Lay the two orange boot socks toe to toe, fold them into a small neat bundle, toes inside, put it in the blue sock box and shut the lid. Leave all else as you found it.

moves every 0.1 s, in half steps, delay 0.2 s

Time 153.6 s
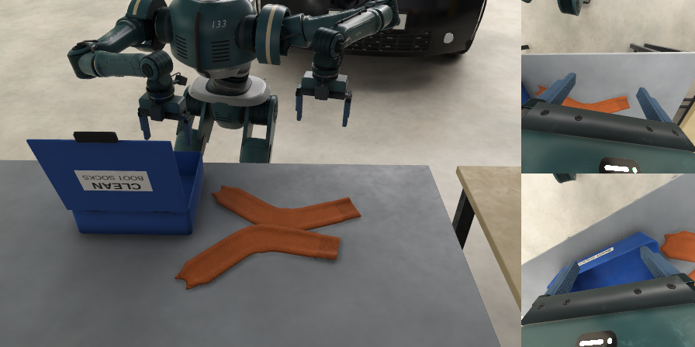C538 R433688524500600501596500473110e374648567 L537674527501600499596499473110e580624588

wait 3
L502502502500502502500
L502502504500504504500
L502504504500506506500
L502506504500506506500e506516506
L502506504502508508500
L498506506502512510500
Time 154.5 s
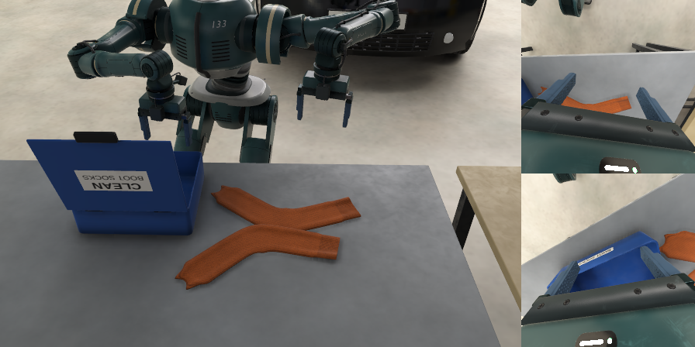C538 R433688524500600501596500473110e374648567 L537675528497600500595502470110e582628589

L496510506500514510500e508532504
L492510504500516510500e508536500
L488510504500520512500e506540496
L482510503501522514500e504540492
L476510501499526514500e501542486
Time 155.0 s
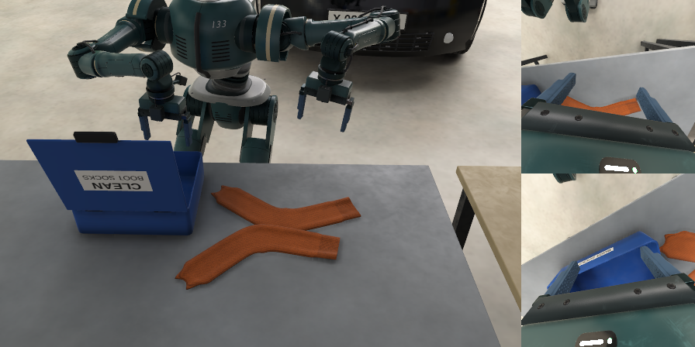C538 R433687524500600501596500473110e374648567 L536677529488599502590512458110e584637589

L470508501498528512500e499542482
L464506499496532512500
L460504498496536512500e491538470
L456500498496538510500
L454496496494538508500
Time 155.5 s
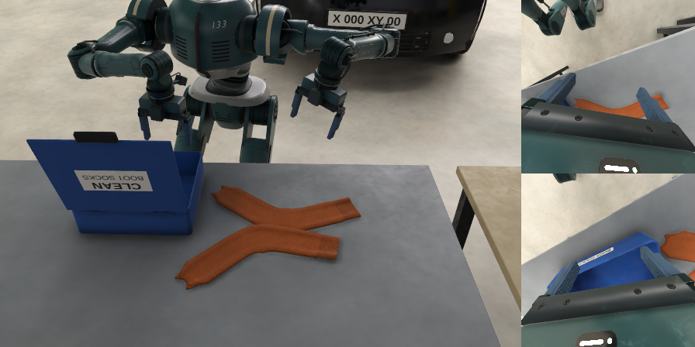C538 R433688524500600501596500473110e374648567 L528680529477597505573521435110e583648584

L452492496492540506500e478526453
L452488496492542502500
L452482498490544500500e478488457
L454482496490544500500e485460465
L460480498490542498500e481462465
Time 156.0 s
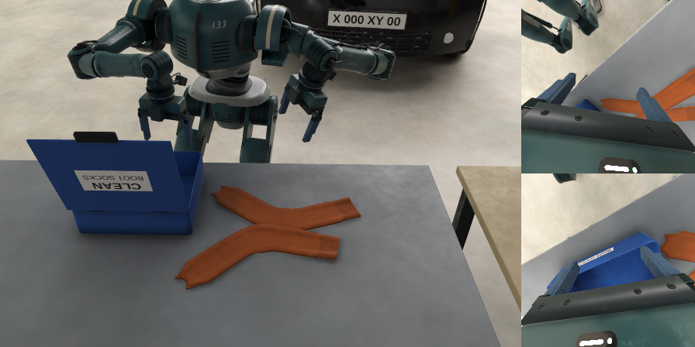C538 R433688524500600501596500473110e374648567 L515678528475596509541519411110e577655571

L462478497490540494500e477476461
L464478499490538492500
Re500500498 L470478499490534490500e475472469
L476476499490532490500e477462475
L480476499490528490500e479466479
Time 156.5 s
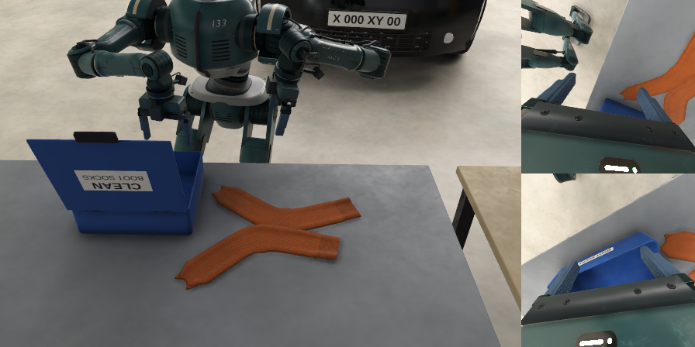C538 R433688524500600501596500473110e374648567 L505672528483598509505510401110e570647561

L484480501492524490500e481470483
L488480500494522490500e483468487
L490482500494520490500e486474489
L492486498494514490500e484476489
L496488498496512492500e492482494
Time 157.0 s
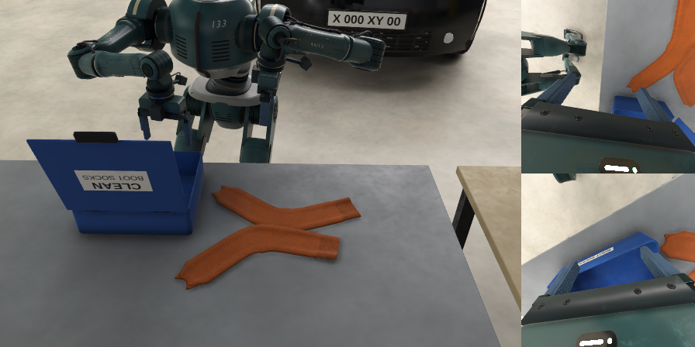C538 R433688524500600501596500473110e375649567 L500666528494600503481502402110e565638556

L498490500496508496500e494484498
L498494500498504498500
L498498500498502498500
hold
L500500500500500500500
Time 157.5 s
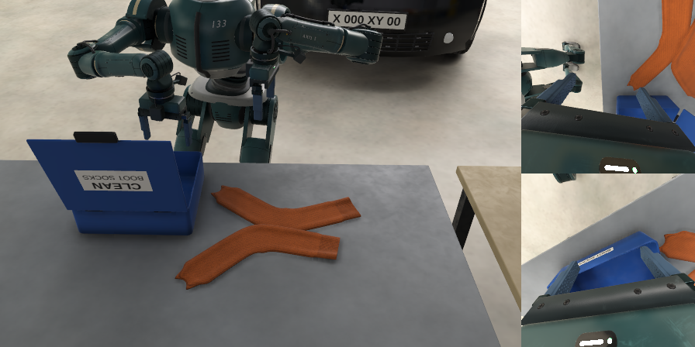C538 R433687524500600501596500473110e375648567 L499663527500600500473500404110e563634555

hold
hold
B501501500
B502504502
B504508504
B507512505
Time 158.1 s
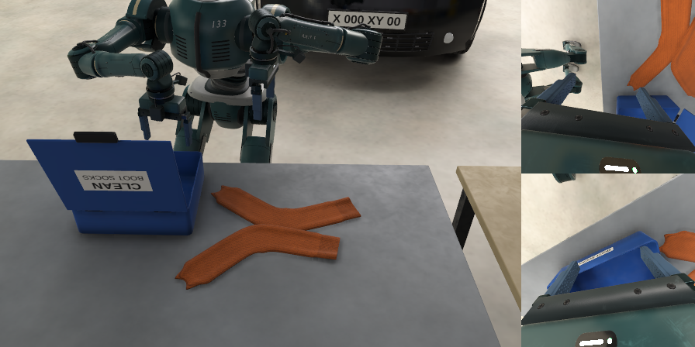C538 R434688524500600501596500473110e375648567 L499663527500600500473500404110e564634555

B510516507
B512519509
B514523511
B516526512
B518529513
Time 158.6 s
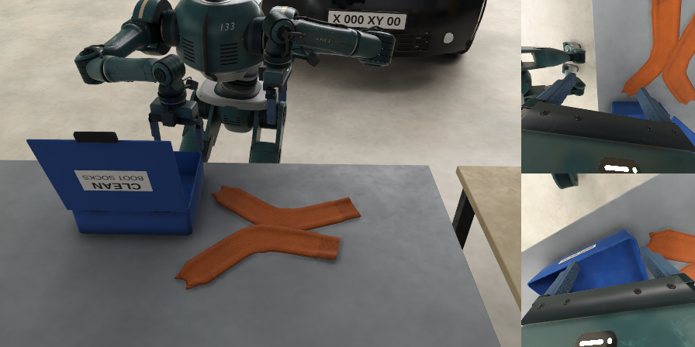C538 R445687515500600501597500476110e385648556 L510663521500600500476500403110e574634550

B519531514
B520534515
B521536516
B522537517
B523537517
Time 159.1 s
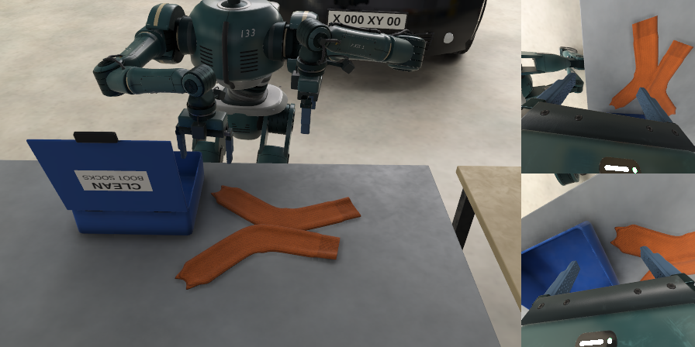C538 R466688500500600501598500482110e404648538 L531663509500600500482500402110e593634542

B523538517
B522538517
B522538517
B522537517
B522535516
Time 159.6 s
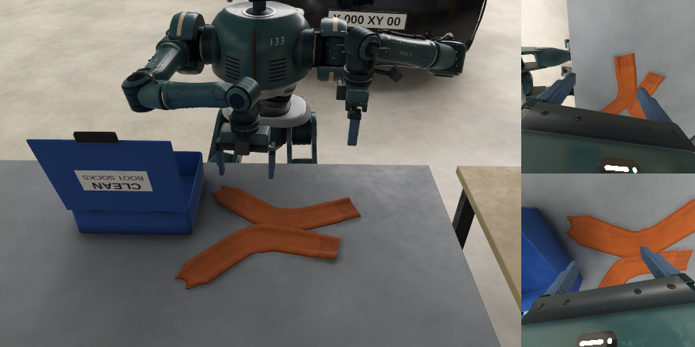C538 R492688483500600501599500488110e428648517 L557663496500600500488500401110e616634534

B520533515
B518531514
B517529513
B516526512
B514523511
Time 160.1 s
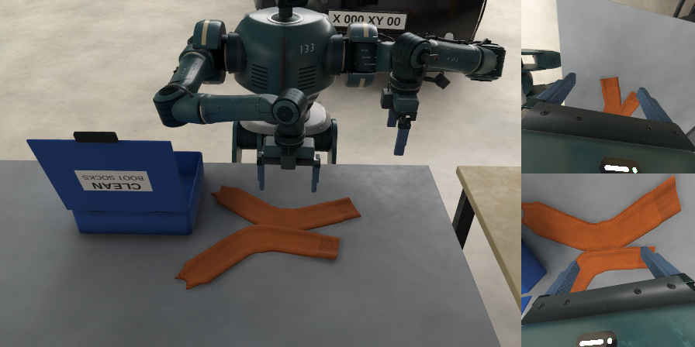C538 R516687470500600501600500494110e449648500 L579663487500600500494500400110e636634528

B512519509
B509515507
B507512505
B505508503
hold
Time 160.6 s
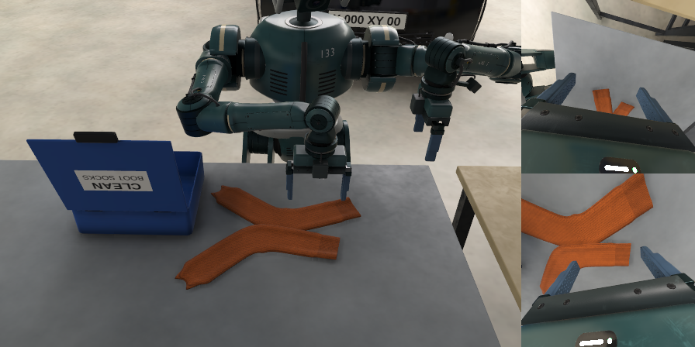C538 R529688464500600501600500497110e462648492 L592663483500600500497500400110e648634525

hold
hold
hold
hold
hold
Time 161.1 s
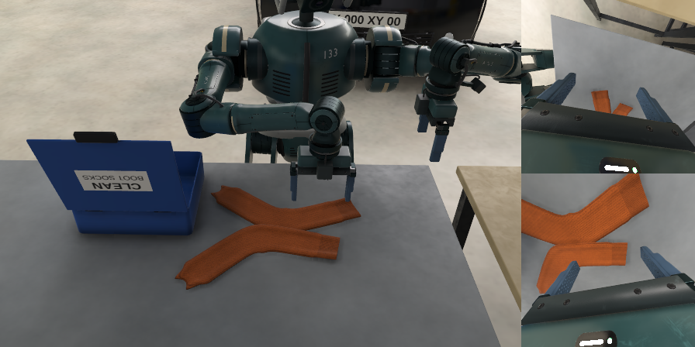C538 R530688463500600501600500497110e462648491 L593663482500600500497500400110e649634525

R500504500500512500500e498490500 Le500500500
R502510502500528500500e498486500
R504518502500548500500e498494500
R504524504500564500497
R504528504500570500500
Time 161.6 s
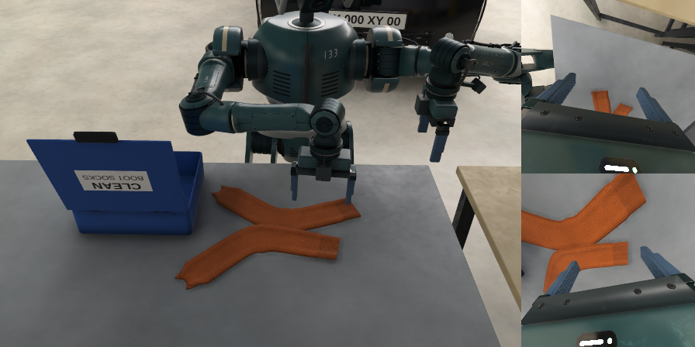C538 R530690463500600501597501477110e462647491 L593663482500600500497500400110e649634525

R506528504500572498497
R506528504500574498500
R504528504500574500500
R504528504500572500500
R506528504500572500500
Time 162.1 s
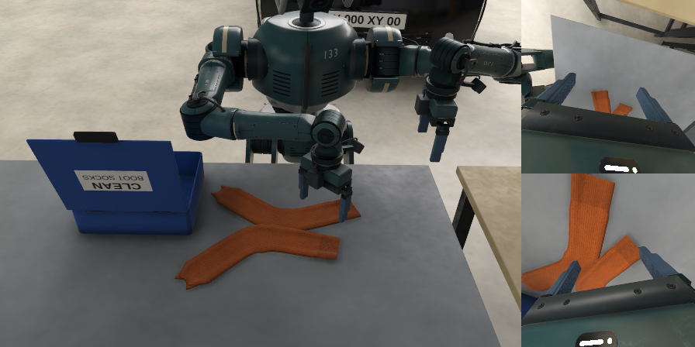C538 R532697464500600501560500420106e462651491 L593663482500600500497500400110e649634525

R506536502500572500500
R504546502500566500500
R502552502500548500500
R500550500498530500500
R500536500500514500500
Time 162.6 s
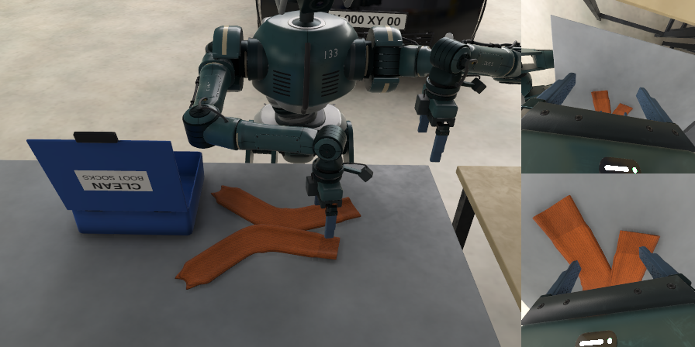C538 R533708465500600500504500400106e463657491 L593663482500600500497500400110e649634525

R500520500
R500508500
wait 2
R500506500
R500510500
R500510500
hold
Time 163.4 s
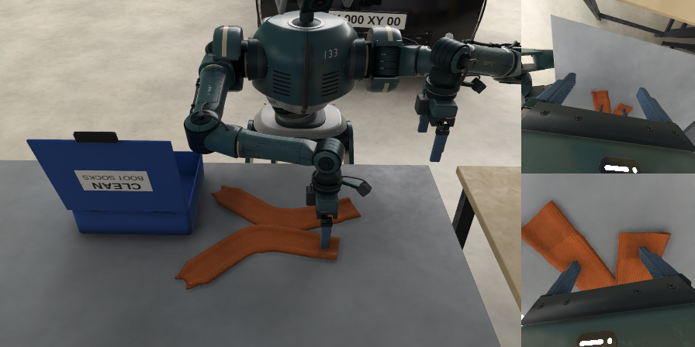C538 R533714465500600501497501400106e463660492 L593663482500600500497500400110e649634525

hold
R504508500
R510508500
R524506499
R536506499
R544506500
R548506500
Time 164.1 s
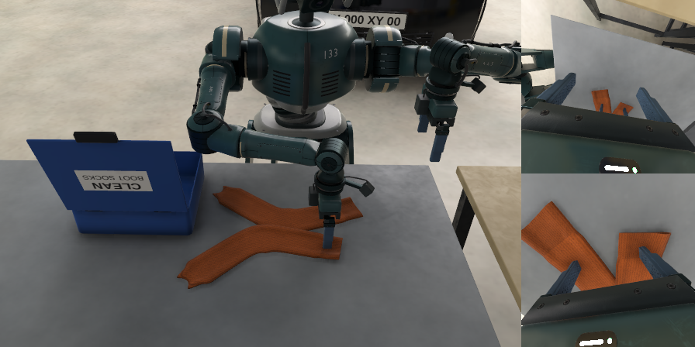C538 R536714465500600501498501400106e468660491 L593663482500600500497500400110e649634525

R548506500
R546506500
R538506499
R526506499
hold
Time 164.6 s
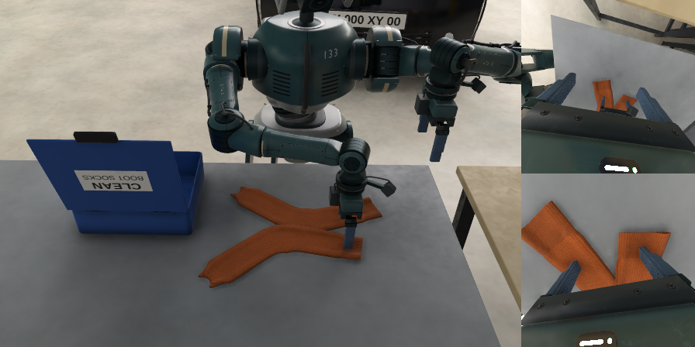C538 R548714465500600501498501400106e480659492 L593663482500600500497500400110e649634525

R504506500
hold
hold
R502494500
R500478498498500500492 L500502498500500500493
R492458492 L492506492500498500500
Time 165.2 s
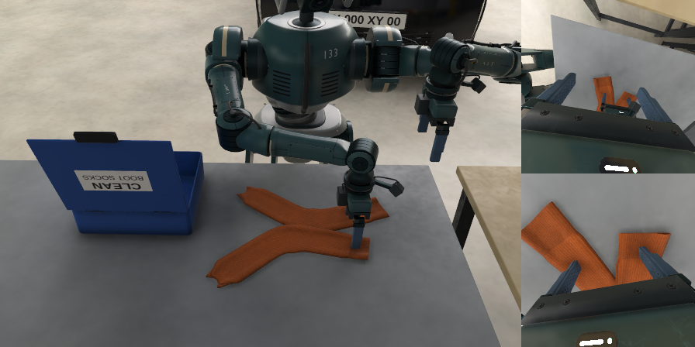C538 R551714465500600501498501400106e481659492 L593663482500600500497500400110e649634525

R475444485500496500476 L481512485500496500478
R451448472500494500500 L467522469500494500500
R428458459500492500473 L454530458500494500469
R416466451500490500500 L446536450500492500500
R414470449500490500474 L444538448500490500470
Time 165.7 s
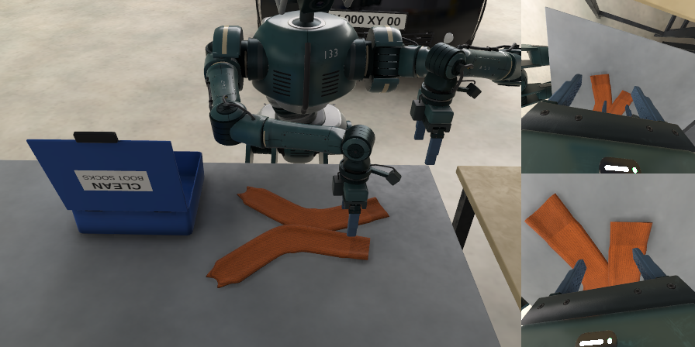C538 R543702460500600500501500400076e473652491 L588667477500600500501500400081e644635518

R412472449500490500500 L442540448500490500500
R412478449500488500488 L442542446500490500484
R410490447500488500500 L442550446500490500500e446508454
R410502447500490500500 L442556446500488502500
R410512447500490502500 L442560446498488502500
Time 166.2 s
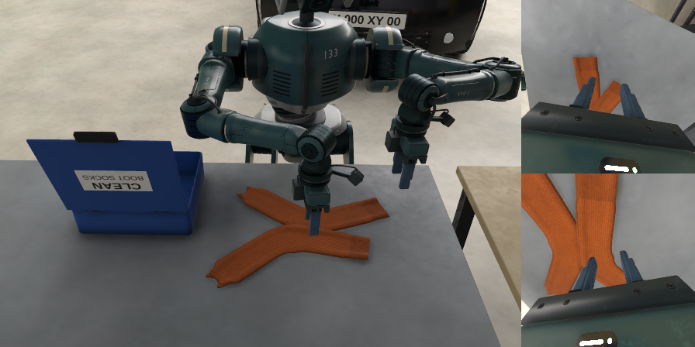C538 R519695446500600500511500401042e458648491 L572678462500600501510501400043e630637504

R410516449500490502500 L442562446498488500500
R414518449500490500500 L444562448500488500500
R418516453500490500500 L446558452500490500500
R441512466 L461544463498492500500
R461508477500496502500 L477528477
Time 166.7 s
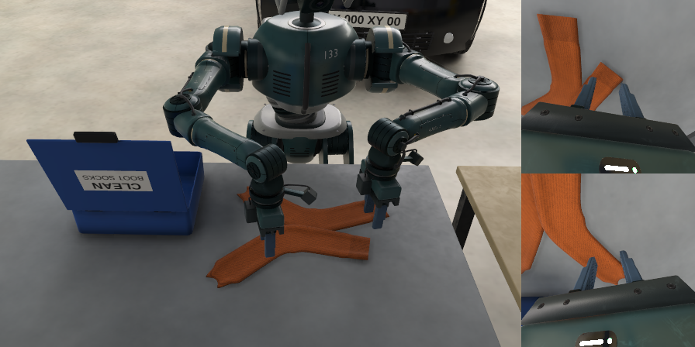C538 R495698432501600500521500402042e451649493 L556694448500600501521501402043e613644493

R484504491 L490512490
hold
R500500500498500500500
hold
hold
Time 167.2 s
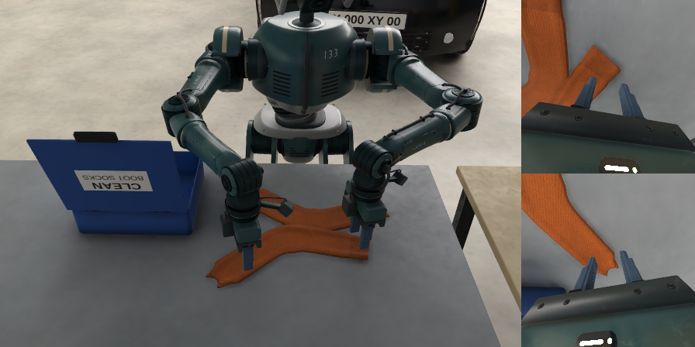C538 R488700428500600500524500403042e451649493 L552700443500600500523500403043e609646491

R498514500 L502514496
R494530498 L502530492
R492544498 L502546490e496516498
R492550498 L500552490e490518496
R494546500 L500546494
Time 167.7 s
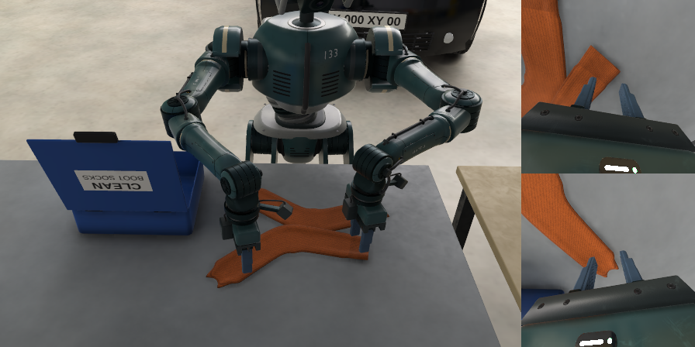C538 R487704427500600500524500403042e450652493 L552704442500600500523500403043e608648491

R498534500 L500534498
R500520500 L500522500
R500512500 L500516500
R500508498
hold
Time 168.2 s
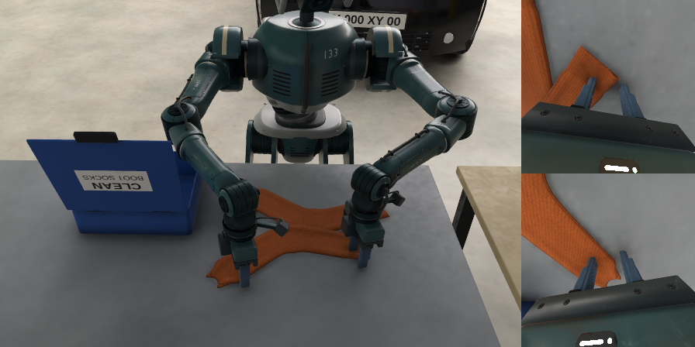C538 R486713428500600500524500403042e450656493 L552712441500600500523500403043e607651491

L500516502500498500500
hold
L500516500
hold
hold
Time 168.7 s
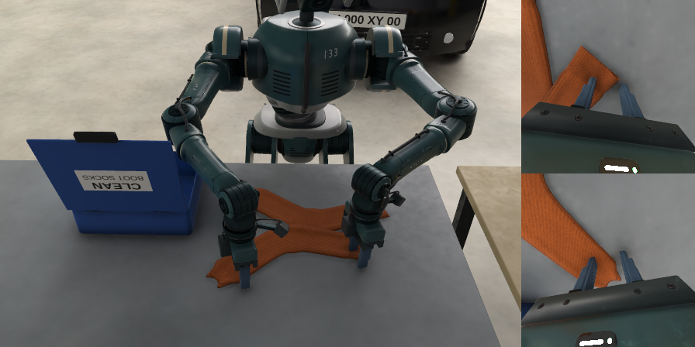C538 R486714427500600500524500403042e450656493 L552712441500600501524501403043e607651491

R500504498
hold
R500504498
hold
hold
R500508498
R500512498
R500514498
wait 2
R500512498 L500514500
R500510498 L500510500
R500508498 L500508500
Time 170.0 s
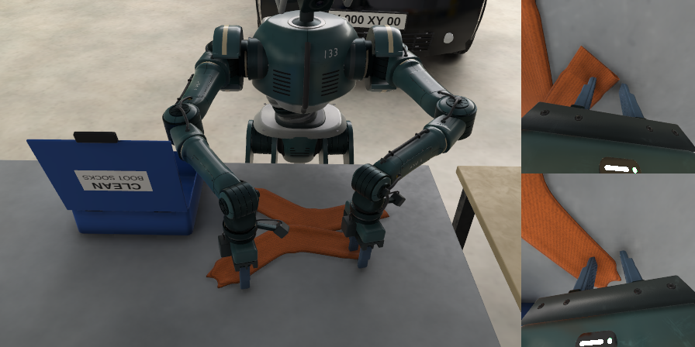C538 R486714427500600500524500403042e451656493 L552712441500600501524501403043e607651491

R500506498500500500460 L500506500498500500460
R500506498500500500460 L500506500498500500460
R500506498498500498463 L500506500500500500460
L502506498500500500467
hold
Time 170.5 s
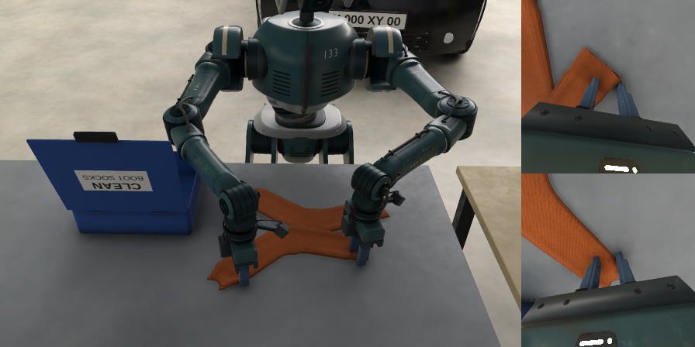C538 R486714427500600500524500403019e451656493 L552712441500600500524501403024e607651491

hold
hold
hold
R500504498 L502504500
R500494500 L502494500
R500478502 L502478500
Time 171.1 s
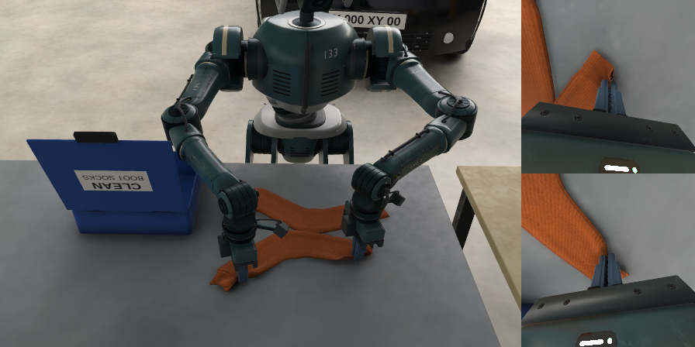C538 R486714427500600500524500403003e450656493 L552712441499600500524500403003e607651491

R500450506 L502450502
R502426508 L502426504
R502416510 L502416504e500454500
R502414510 L502414502
R502414512 L502412502
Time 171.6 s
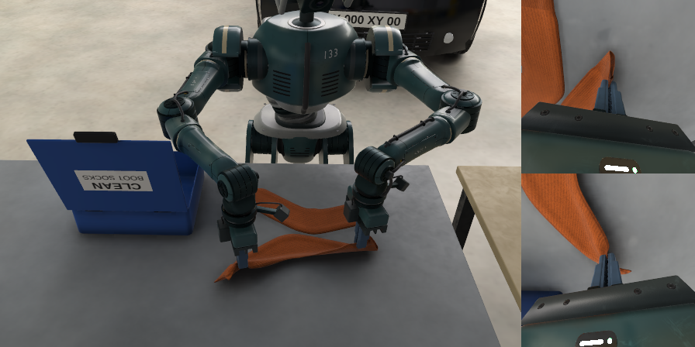C538 R486699429500600499524499403003e448649494 L552697442499600500524500403003e608644491

R503416514502502500500 L504416504500502498500
R505428526502506500500 L506430510500506498500
R510448542500510500500 L509448516500510500500
R514468562500516500500 L515466523500516500500
R517484577502522500500e453490520 L519482529500522500500
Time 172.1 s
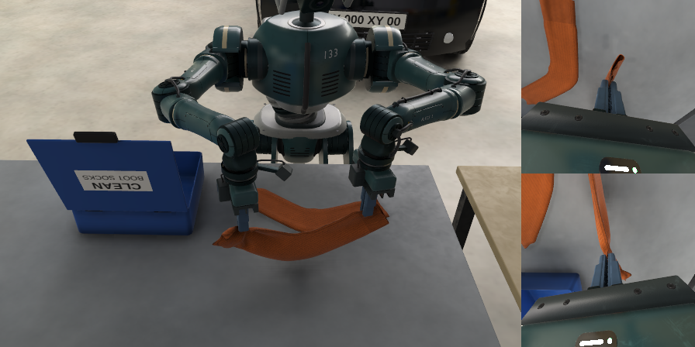C538 R487679435500600500519500402003e445640495 L554677444500600500520500402003e609635493

R519492583502524500500e453488522 L519490533500526500500e533492515
R519492585502526500500e457480524 L519492533500526500500
R519494583502526500500e465478521 L519494531500524500500
R517496577502524500500 L519494529502522500500
R514498560502516498500 L515494521502518500500
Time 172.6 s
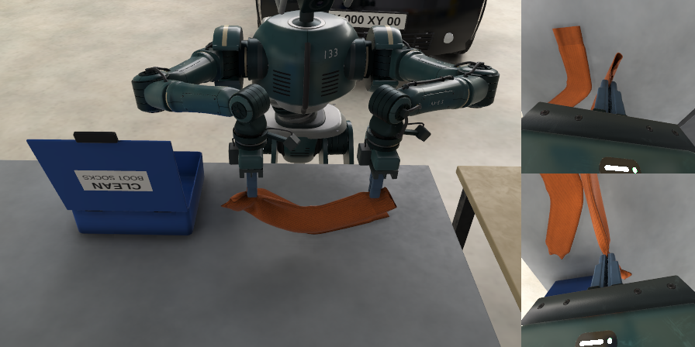C538 R492675457500600500497500400003e433636501 L559673453500600500497500400003e618633497

R509498536502510498500 L509496514500512500500
R503498516500506500500
hold
R500500500 L500500500
hold
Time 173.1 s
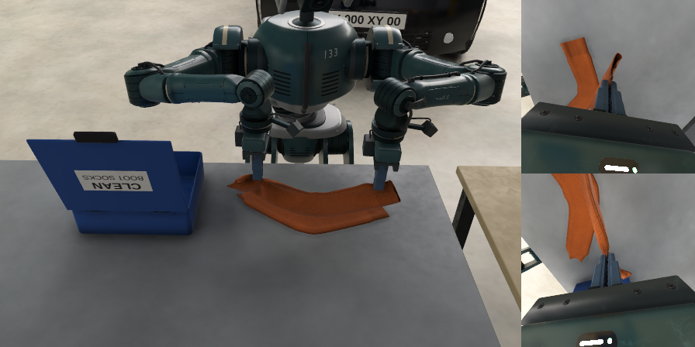C538 R494674467500600500488500401003e430635502 L561673456500600500488500401003e621633498

hold
hold
hold
R502500500
hold
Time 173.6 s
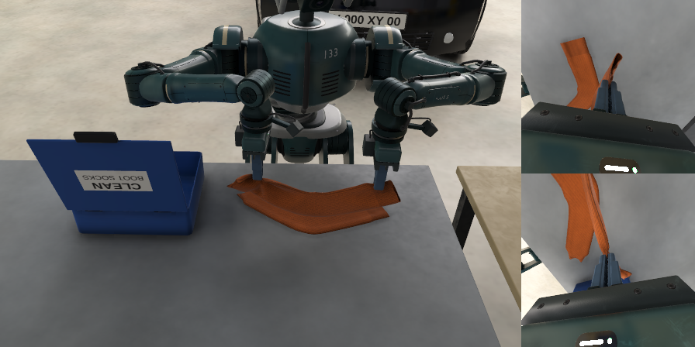C538 R494674467500600500488500401003e430635502 L561673456500600500488500401003e621633498

hold
hold
hold
hold
hold
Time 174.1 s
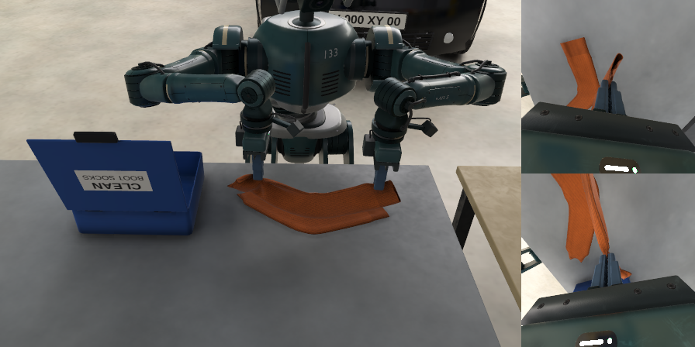C538 R494674467500600500488500401003e430635502 L561673456500600500488500401003e621633498

hold
hold
R498508506500502500500 L498508504500502500500
R498518512498504500500 L498520508498504500500
R497534520496506500500 L497534514494506500500
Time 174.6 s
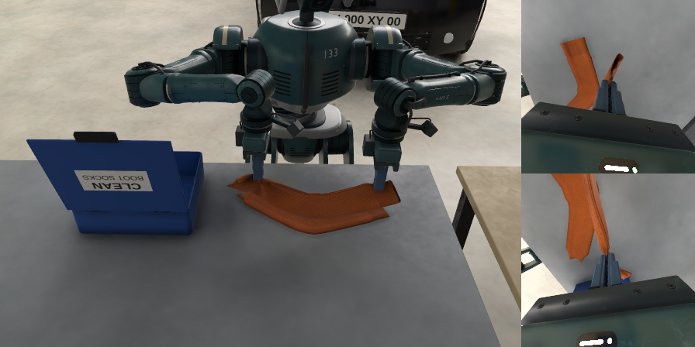C538 R494675467500600500488500401003e430635503 L561673456500600500488500401003e621634498

R497548528494508500500 L497546520492506502500
R497554536492508502500 L497552528492506502500
R500552540490506502500 L499554534492506502500
R504550548490504502500 L504550544490506502500
R508548554490502502500 L508546552488504502500e535514525
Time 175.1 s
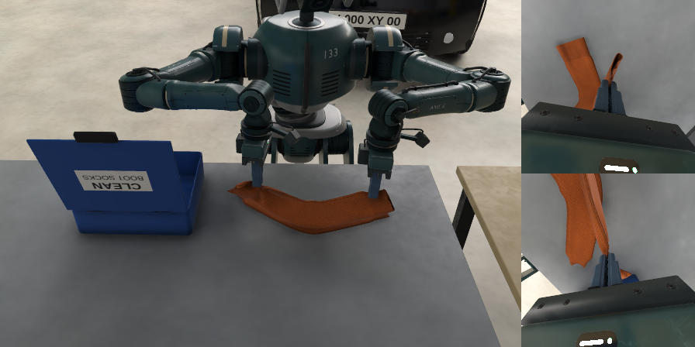C538 R494687475498600493482492402003e425641505 L560686463499600493482493402003e627640501

R512546556488500500500 L510544556488500502500
R512544554490500500500 L510544554490500502500
R510546550492500502500 L510546550492500502500
R508548546494500502500 L510546546
R508546542496500500500e508516494 L510544544496500500500
